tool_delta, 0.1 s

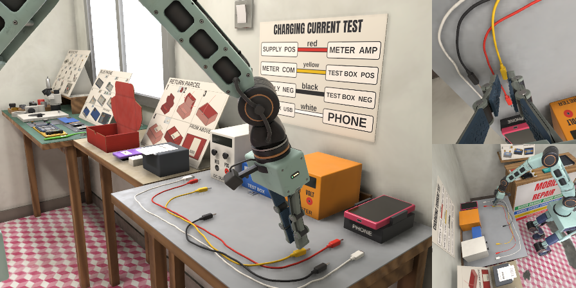R 150 354 662, 30 94 17, -51 1 86, 15. Base. Camera 1152, 0 25 97, 100 1 0

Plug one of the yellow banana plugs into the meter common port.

R502502516500500500500 B500500500
